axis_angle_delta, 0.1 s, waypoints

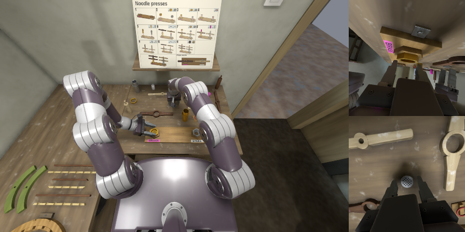R 594 6 32, 16 1 -99, 9 -100 1, 54. L 349 135 59, 6 -79 -62, 100 8 0, 51. Base. Head 0 57. Camera 13 2 747, 54 0 -84, 0 -100 0

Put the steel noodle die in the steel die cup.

right position: 0.2 0.0 -0.9; rotation: 0.32 -0.95 0.08 0.2
left position: 0.1 0.0 0.0; rotation: 0.63 0.43 0.65 0.8
base: 0.0 0.0 0.0
head: -1.0 -0.2
